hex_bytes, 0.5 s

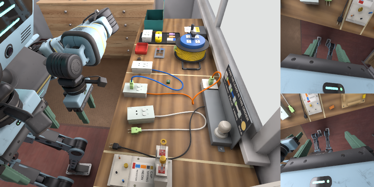R -226 320 157, 0 100 0, -13 0 -99, 110. L -211 479 371, 5 100 -2, -12 -2 -99, 60. Base. Camera 634, -4 72 69, 100 5 0

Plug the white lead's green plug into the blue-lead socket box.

8008008008008008000009537C58DD7D362D792ABA800800800
